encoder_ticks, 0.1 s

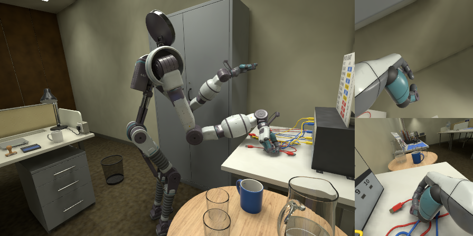R joints 36 2 28 94 -59 -105 136, 512 -639 788, 18 -64 -75, -97 -24 -3, 0, tips 24 50 132, 28 63 135, 9 56 79. L joints 59 -2 -43 108 -22 -49 133, 753 -246 1279, 49 -85 18, -87 -50 0, 7, tips 24 -39 133, 26 -78 135, 9 -54 93. Torso joints 492. Base. Camera -328 -1248 1251, 37 90 -24, 92 -40 -7
2453,2075,2364,3117,1379,856,3596,0,24,50,132,28,63,135,9,56,79,2715,2025,1561,3281,1797,1494,3558,7,24,-39,133,26,-78,135,9,-54,93,492,0,0,2048

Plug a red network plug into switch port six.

2453,2075,2364,3116,1378,855,3596,0,24,40,134,26,76,135,9,53,90,2715,2025,1561,3281,1796,1494,3558,6,24,-40,133,26,-78,135,9,-54,92,493,0,0,2048
